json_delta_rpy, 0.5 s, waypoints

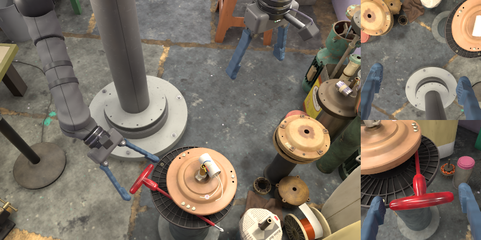R 508 -271 517, 78 25 -58, 31 -95 0, 124. L 562 73 807, 0 0 -100, -23 -97 0, 124. Camera 833 -390 1316, -42 35 -83, 64 77 0

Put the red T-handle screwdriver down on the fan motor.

{"right": {"position": {"x": -7.0, "y": -0.7, "z": 30.0}, "rotation": {"roll": -1.3, "pitch": 5.7, "yaw": 0.5}}, "left": {"position": {"x": 0.1, "y": -0.1, "z": 0.1}}}
